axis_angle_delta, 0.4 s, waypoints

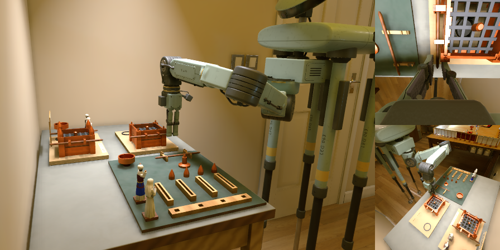R 594 -168 79, 0 0 -100, -1 -100 0, 18. Base. Camera 1008 834 383, -42 -87 -25, -90 43 3

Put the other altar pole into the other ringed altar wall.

position: -0.4 1.0 3.2; rotation: 0.00 0.00 1.00 14.3; gripper: 2.1
